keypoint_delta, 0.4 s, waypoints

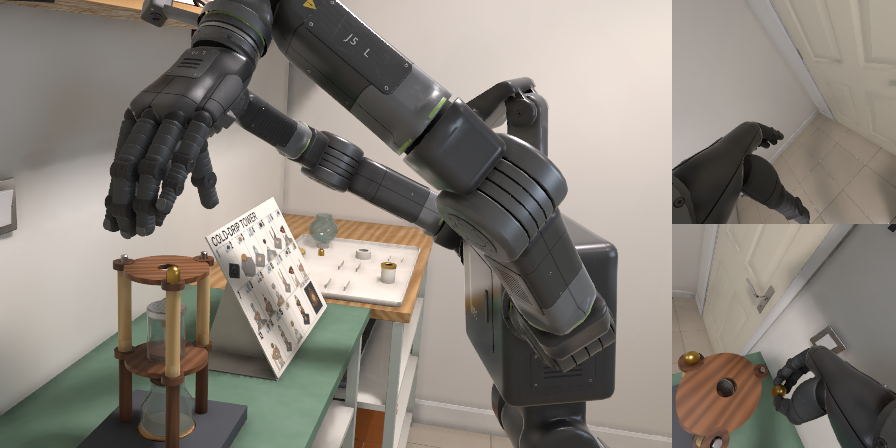R -272 253 1033, -3 100 0, -91 -3 -40, 8, tips 13 33 124, 25 57 125, 6 55 125, -10 43 56, -22 41 51. L -136 131 582, 0 100 0, 44 0 90, 96, tips 15 12 123, 21 -106 124, 4 -106 125, -13 -107 122, -28 -104 102. Base. Camera 597, 1 23 97, 100 -6 0

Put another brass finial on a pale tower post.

R473518454490499498507499501t505519494i497488495m500492496r500499500l501499501 L500500499 B500500500
